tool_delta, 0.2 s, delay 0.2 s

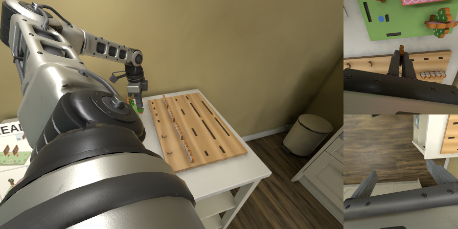R 305 172 113, 0 100 0, -44 0 90, 110. L -144 397 564, 0 100 0, 4 0 100, 7. Base. Head 64 39. Camera 519, 0 63 78, 100 0 0

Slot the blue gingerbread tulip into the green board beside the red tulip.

R500500500 L548455506500500467493 B500500500
